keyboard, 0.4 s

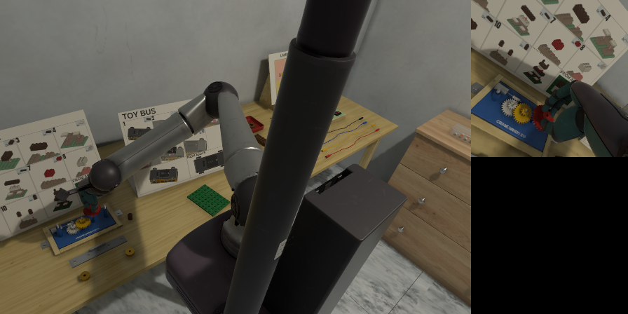R -328 779 677, 0 100 0, -66 0 75, 9, tips 15 35 123, 24 60 125, 6 60 124, -10 42 56, -22 42 51. Base. Camera 1621, 9 61 79, 99 -14 0

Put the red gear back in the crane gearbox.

> f3 s3 j1 x9
